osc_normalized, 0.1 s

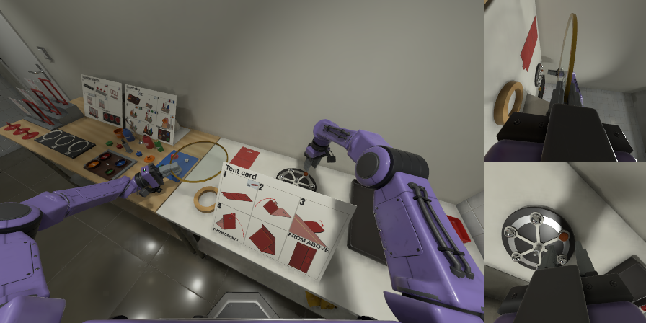R 665 -331 87, 0 0 -100, 39 -92 0, 38. L 602 289 150, 44 -89 9, -3 8 100, 11. Base. Head 0 46. Camera 132 1 671, 70 0 -72, 0 -100 0

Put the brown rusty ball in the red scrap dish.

[-0.001, 0.002, -0.014, -0.001, -0.013, 0.000, 0.20, 0.001, 0.001, -0.005, 0.000, 0.000, 0.000, 1.00, 0.000, 0.000, 0.000, 0.000, 0.000]
